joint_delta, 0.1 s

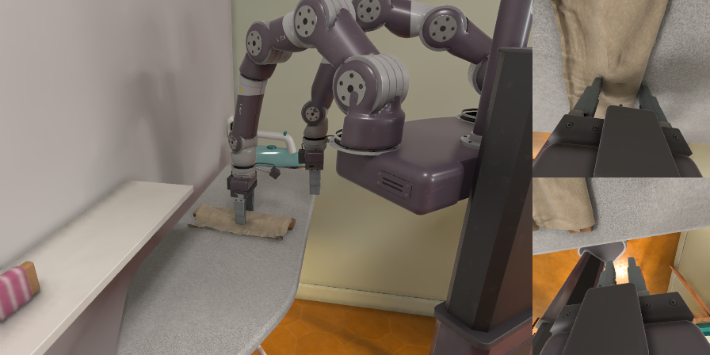R joints -41 54 10 97 -2 21 -7, 361 71 972, -3 -4 -100, 78 -63 1, 24. L joints 11 48 45 70 1 17 34, 439 260 899, -1 0 -100, 71 -70 0, 67. Torso joints 887. Base. Camera -446 689 1410, 81 -46 -37, -49 -87 0

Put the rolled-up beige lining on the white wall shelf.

L501501503500502491497497 B500500500
